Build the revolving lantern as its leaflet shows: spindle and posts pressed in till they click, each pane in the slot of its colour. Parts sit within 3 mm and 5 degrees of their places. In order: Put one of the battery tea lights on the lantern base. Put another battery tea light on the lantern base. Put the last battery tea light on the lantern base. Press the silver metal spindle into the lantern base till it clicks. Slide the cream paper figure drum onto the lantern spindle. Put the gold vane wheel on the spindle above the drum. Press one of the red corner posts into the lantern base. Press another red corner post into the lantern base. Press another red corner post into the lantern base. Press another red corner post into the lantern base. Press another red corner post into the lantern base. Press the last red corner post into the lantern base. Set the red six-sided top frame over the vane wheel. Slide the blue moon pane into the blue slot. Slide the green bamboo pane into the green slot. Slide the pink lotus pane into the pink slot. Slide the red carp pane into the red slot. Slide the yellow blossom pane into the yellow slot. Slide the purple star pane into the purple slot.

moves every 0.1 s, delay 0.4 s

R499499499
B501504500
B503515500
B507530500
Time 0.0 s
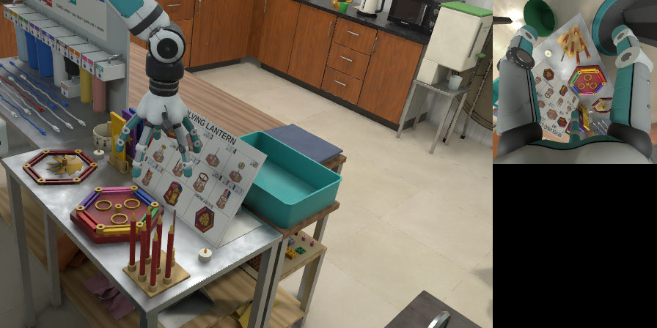C530 R473638484500600500425500566158t500410647i585472647m553573647r447573647l415472647e397510469

B510543500
B512552500
B513557500
B513558500
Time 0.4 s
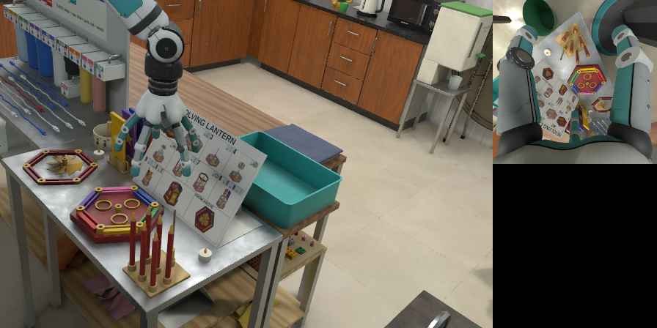C530 R470638488499600500425499566158t500410647i585472647m553573647r447573647l415472647e393510474

B512554500
B510545500
B508533500
B504519500
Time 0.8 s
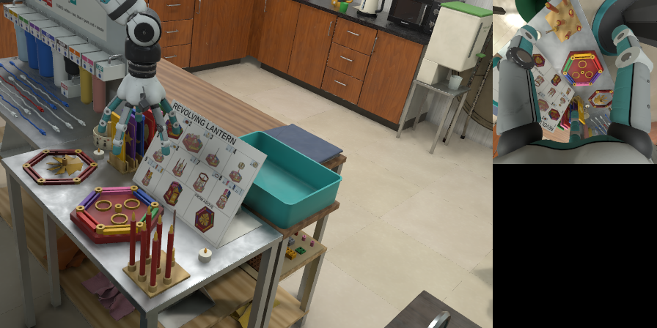C530 R457638506500600500425500566158t500410647i585472647m553573647r447573647l415472647e382510489

hold
hold
hold
hold
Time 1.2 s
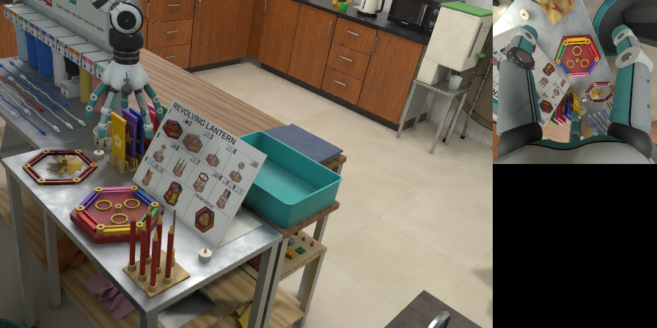C530 R446638522500600500425500566158t500410647i585472647m553573647r447573647l415472647e370510506

R498499502
hold
hold
hold
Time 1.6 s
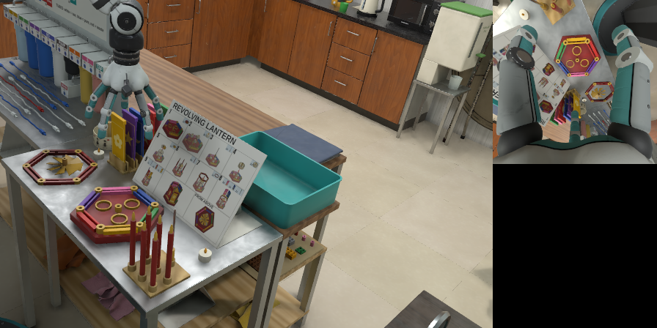C530 R447638520500600500425500566158t500410647i585472647m553573647r447573647l415472647e370510506

R500500499t500501500i499500500m499499500r501499500l501500500
R502501499500501500500t500505500i495502500m497496500r503496500l505502500
R507505497500502500500t500508500i492503500m495494500r505494500l508503500
R513510496500503500500t500510500i491503500m495492500r505492500l509503500
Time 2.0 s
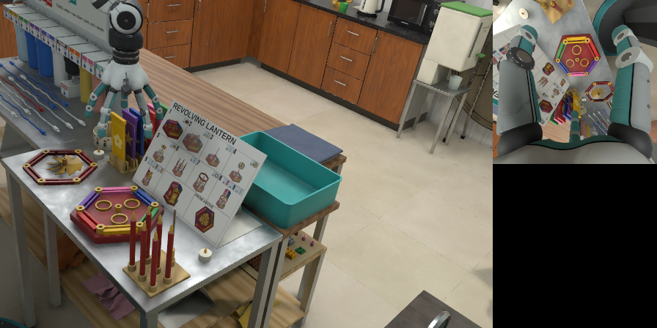C530 R447638521500600500425500566158t500410647i585472647m553573647r447573647l415472647e370510506

R517515495500503500500t500510500i491503500m494492500r506492500l509503500
R519518494500502500500t500507500i491503500m494492500r506492500l509503500
R520518494500502500500t500506500i490503500m494492500r506492500l510503500
R519517494500502500500t500505500i490503500m494491500r506491500l510503500
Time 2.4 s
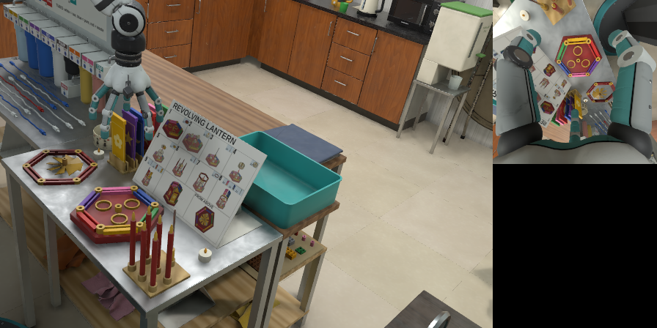C530 R450640520500600500427500568146t500419647i577475647m548566647r452566647l423475647e374512507

R519517495500503499500t500506500i490503500m494491500r506491500l510503500
R519517494500503499500t500507500i490503500m494491500r506491500l510503500
R519517494500503500500t500508500i490503500m493491500r507491500l510503500
R520517494500503500500t500508500i489504500m493491500r507491500l511504500
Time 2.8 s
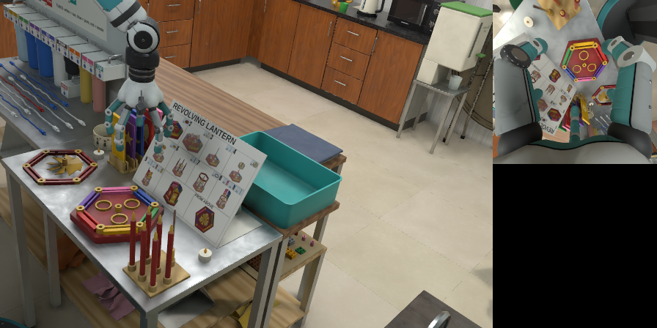C530 R458648518499600500429499570123t500428647i565479647m540556647r460556647l435479647e384517507

R520516495500504499500t500508500i489504500m493491500r507491500l511504500
R520516495500503499500t500508500i489504500m493491500r507491500l511504500
R520515494500502499500t500508500i489503500m493491500r507491500l511503500
R520515494500502499500t500509500i489503500m493490500r507490500l511503500
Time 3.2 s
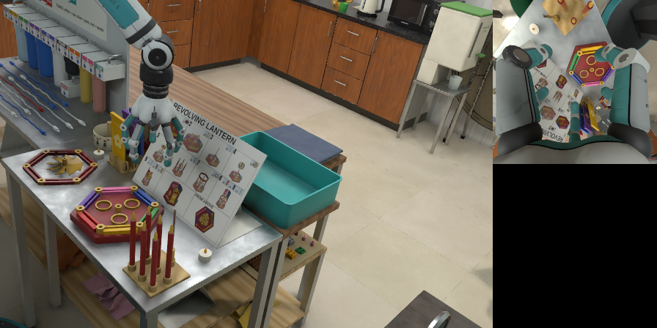C530 R467656515499600500432499574099t500438647i553483647m532545647r468545647l447483647e393524507

R520514495500502499500t500510500i489504500m493490500r507490500l511504500
R521514495500502500500t500511500i494502500m497495500r503495500l506502500
R521514495500502500500t500511499i494502499m497496499r503496499l506502499
R521515494500502499500t500511499
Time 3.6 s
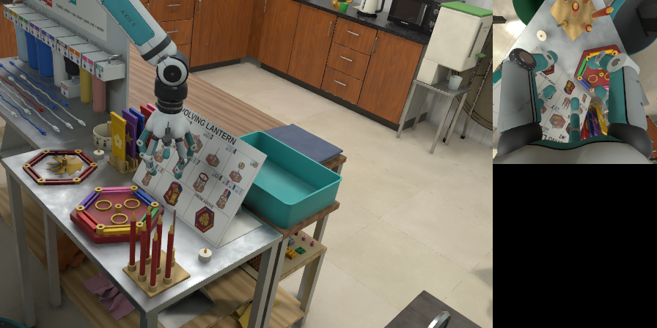C530 R475662513499600500435500576077t500446647i542486647m525535647r475535647l458486647e399530506

R520515494t500506500
R519516495500501499500t500505500m499499500r501499500
R518517496t500501499i497501499m498498499r502498499l503501499
R518518496500501499500t500506498i490503497m494491497r506491497l510503497
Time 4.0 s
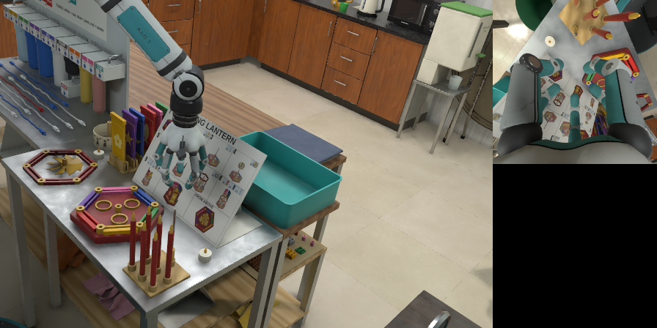C530 R485670510499600500437500578054t500462646i532490647m520527647r480527647l468490647e409541505

R517519496t500501500i499500500m500499500r500499500l501500500
R515521496500501499500t500505499i495501498m497496498r503496498l505501498
R513522496t500499501i505498502m503504502r497504502l495498502
R512522497500501499500
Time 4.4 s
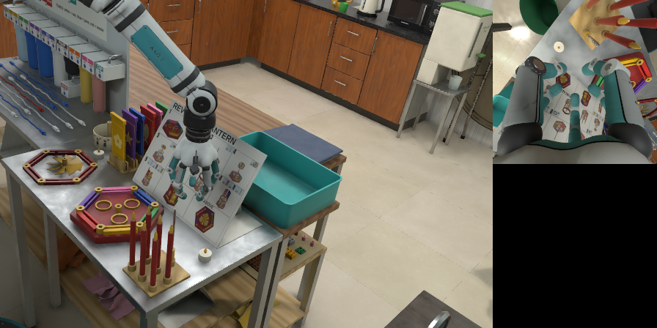C530 R494677508499600500438500579046t500467646i528491645m517524645r483524645l472491645e415551504

R510523497i505499502
R508524498
R507525498500501500500l499500500
R506525499
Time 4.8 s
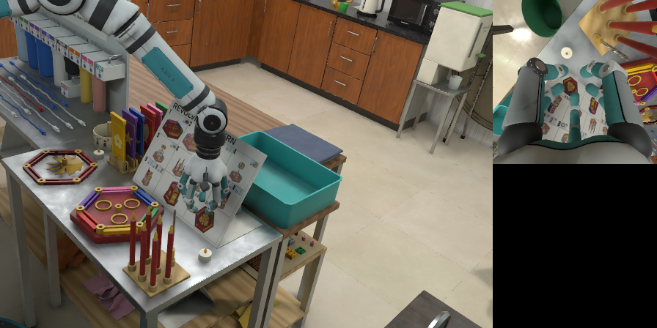C530 R501687506500600500439500580045t500468646i529490646m518525646r482525646l471490646e420562503

R504526499
R502525499
R501523499
R500520499
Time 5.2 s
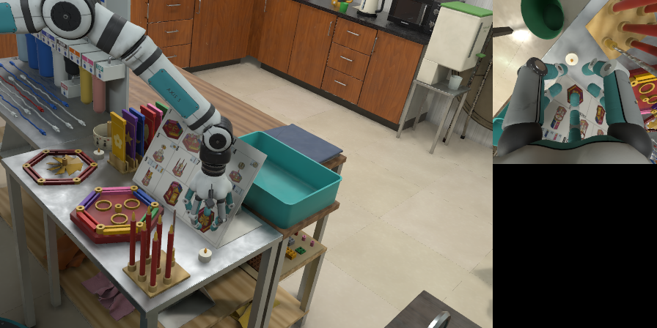C530 R504698505499600500440500580048t500468646i531490647m519526647r481526647l469490647e423574503

R499514500
R499507500
R499502500
R499501500
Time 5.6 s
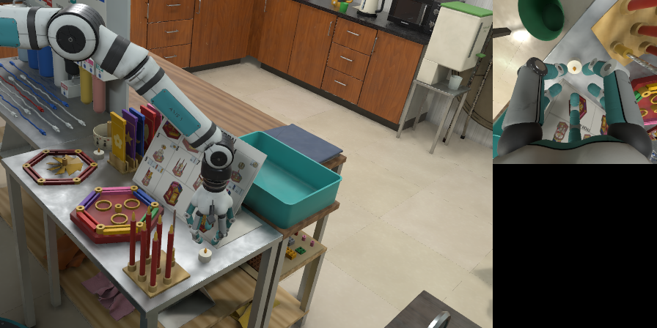C530 R505709505499600500440500580048t500468646i531490647m519526647r481526647l469490647e425584503

hold
hold
hold
hold
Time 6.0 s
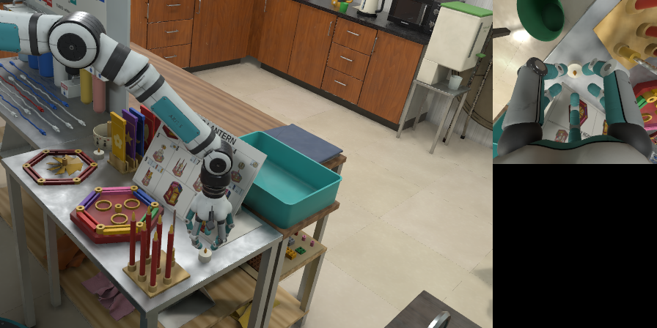C530 R505711505499600500440500580048t500468646i531490647m519526647r481526647l469490647e425586503

R498498500
R497497500
hold
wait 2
R499503500
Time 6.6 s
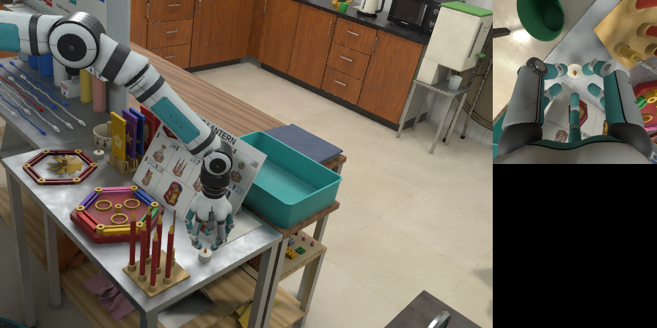C530 R505711505499600500440500580048t500468646i531490647m519526647r481526647l469490647e425586503

R499508500501500499500
R499515500
R499519500
R498520500
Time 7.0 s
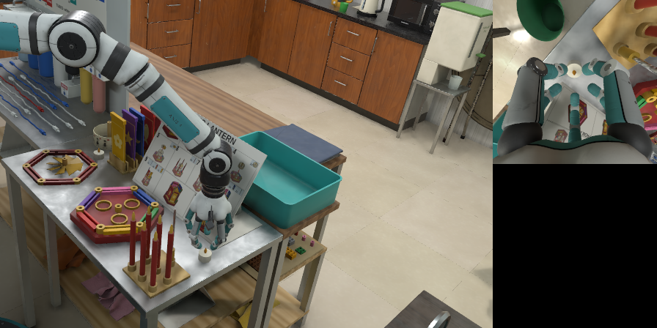C530 R505711505500600500440500580048t500468646i531490647m519526647r481526647l469490647e425586503

R498516500t500501500i498500500m499498500r501498500l501501500
R499511500t500504500i495501500m497496500r503496500l505502500
R499506500m497496500r503496500
R499502500t500504500i495502500m497496500r503496500l505501500
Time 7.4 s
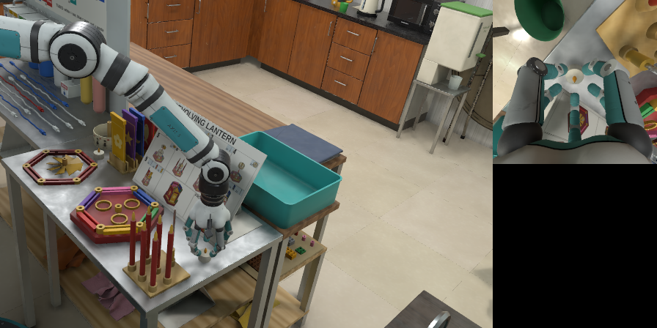C530 R505719505500600501440499580048t500468646i531490647m519526647r481526647l469490647e425593502

Rt500504500i495502500m497496500r503496500l505501500
Rt500504500i495502500m497496500r503496500l505501500
Rt500504500i495502500m497495500r503495500l505502500
Rt500504500i499500499m499499499r501499499l500500499
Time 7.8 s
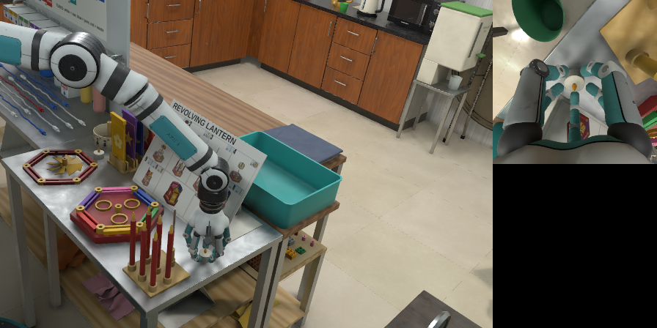C530 R505723505500600501440500580039t500472646i526491647m516522647r484522647l474492647e425597502

Rt500504498i493502496m495494496r505494496l507503496
Rt500508495i486505492m491488492r509488492l514505492
R498495501t500512493i481506489m488484489r512484489l519506490
R497491503i482506490m489485490r511485490
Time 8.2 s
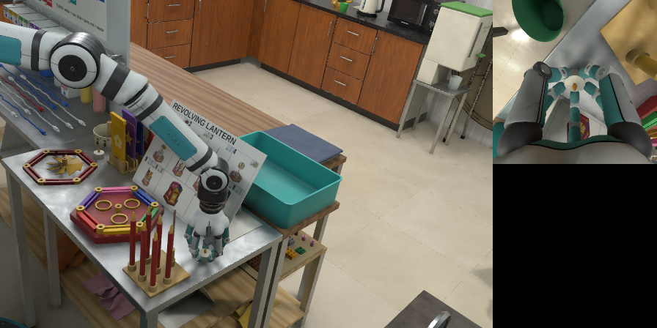C530 R505723505500600501440500580033t500475647i523492648m514519648r486519648l477492647e425597502

R492486509t500511495i482506491
R487482516m490485491
R480478524
R475476529
